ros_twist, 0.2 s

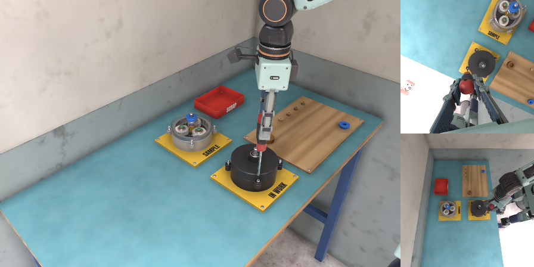R 445 139 1098, 0 1 -100, 66 -75 0, 31. Base. Camera 83 720 1583, 56 -57 -60, -72 -70 -1

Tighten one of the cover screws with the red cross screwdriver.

twist: {linear: {x: -0.003, y: 0.002, z: -0.001}, angular: {x: -0.04, y: -0.02, z: 2.16}}
gripper: {position: 0.000}
cmd_vel: {linear: {x: 0.000, y: 0.000}, angular: {z: 0.00}}
